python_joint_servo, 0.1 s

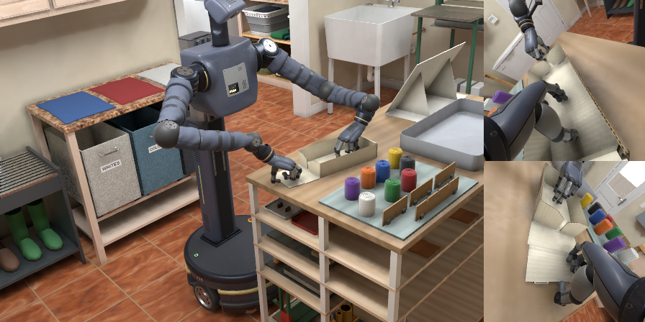R joints 72 52 -101 116 45 -36 34, 464 -112 -2, 5 5 -100, 66 75 7, 27, tips 15 17 106, 16 75 107, 6 43 74, -10 40 66, -22 39 60. L joints 46 32 -39 76 85 -92 -77, 532 178 16, 1 -1 -100, 26 97 0, 65, tips 15 -2 124, 23 -79 124, 6 -85 124, -10 -40 65, -21 -39 59. Torso joints 674. Base. Camera 1625 -1374 973, -66 60 -45, 70 71 -9
right.servo_j([1.249, 0.914, -1.761, 2.027, 0.790, -0.624, 0.587])
right.gripper.move(0.027)
right.move_thumb(0.015, 0.017, 0.106)
right.move_index(0.016, 0.075, 0.107)
right.move_middle(0.006, 0.043, 0.074)
right.move_ring(-0.010, 0.040, 0.066)
right.move_little(-0.022, 0.039, 0.060)
left.servo_j([0.802, 0.552, -0.681, 1.330, 1.486, -1.612, -1.345])
left.gripper.move(0.065)
left.move_thumb(0.015, -0.002, 0.124)
left.move_index(0.023, -0.079, 0.124)
left.move_middle(0.006, -0.085, 0.124)
left.move_ring(-0.010, -0.040, 0.065)
left.move_little(-0.021, -0.039, 0.059)
torso.move(0.674)
base.move(0.000, 0.000, 0.000)

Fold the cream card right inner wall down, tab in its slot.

right.servo_j([1.232, 0.897, -1.749, 2.007, 0.771, -0.600, 0.601])
right.gripper.move(0.026)
right.move_thumb(0.018, 0.018, 0.106)
right.move_index(0.016, 0.075, 0.108)
right.move_middle(0.006, 0.044, 0.075)
right.move_little(-0.021, 0.038, 0.060)
left.servo_j([0.784, 0.535, -0.697, 1.287, 1.470, -1.590, -1.379])
left.gripper.move(0.062)
left.move_thumb(0.015, -0.009, 0.124)
left.move_index(0.024, -0.086, 0.125)
left.move_middle(0.006, -0.086, 0.125)
left.move_little(-0.021, -0.039, 0.058)
torso.move(0.672)
